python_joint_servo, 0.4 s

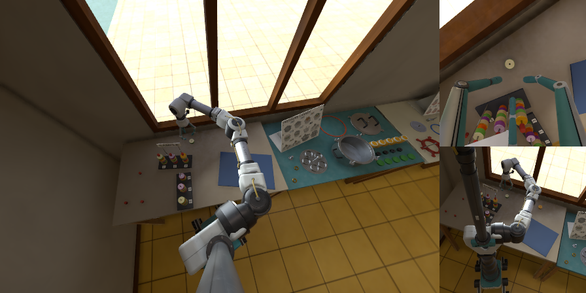R joints 85 30 -81 58 -97 93 22, 673 -174 169, -1 0 -100, -100 -9 1, 56, tips 0 -35 200, 30 17 200, -30 17 200. Torso joints 447. Base. Camera 36 -44 1094, 40 -26 -88, -55 -83 0
arm.servo_j([1.487, 0.515, -1.421, 1.004, -1.697, 1.623, 0.387])
arm.gripper.move(0.056)
arm.move_thumb(0.000, -0.035, 0.200)
arm.move_index(0.030, 0.017, 0.200)
arm.move_middle(-0.030, 0.017, 0.200)
torso.move(0.447)
base.move(0.000, 0.000, 0.000)

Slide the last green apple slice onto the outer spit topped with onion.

arm.servo_j([1.376, 0.455, -1.442, 0.804, -1.736, 1.474, 0.254])
arm.move_thumb(0.000, -0.035, 0.199)
arm.move_middle(-0.029, 0.017, 0.200)
